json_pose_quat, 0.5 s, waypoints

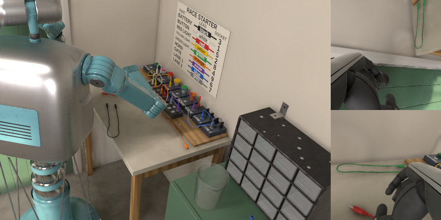R 531 -150 74, 1 54 -84, 100 -1 0, 12, tips 18 28 106, 17 66 108, 7 43 74. L 383 102 295, 4 50 -87, -99 10 1, 12, tips 18 -28 107, 17 -66 108, 7 -44 74. Base. Camera -930 -583 994, 81 7 -58, 15 -98 9
{"right": {"position": [0.531, -0.150, 0.074], "rotation": [0.199, -0.681, -0.675, -0.202], "gripper": 0.012, "thumb": [0.018, 0.028, 0.106], "index": [0.017, 0.066, 0.108], "middle": [0.007, 0.043, 0.074]}, "left": {"position": [0.383, 0.102, 0.295], "rotation": [0.189, -0.646, 0.718, 0.177], "gripper": 0.012, "thumb": [0.018, -0.028, 0.107], "index": [0.017, -0.066, 0.108], "middle": [0.007, -0.044, 0.074]}, "base": [0.000, 0.000, 0.000]}

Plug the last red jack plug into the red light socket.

{"right": {"position": [0.531, -0.133, 0.027], "rotation": [0.205, -0.681, -0.672, -0.207], "thumb": [0.017, 0.027, 0.106], "middle": [0.007, 0.043, 0.075]}, "left": {"thumb": [0.017, -0.028, 0.107], "middle": [0.006, -0.044, 0.075]}}
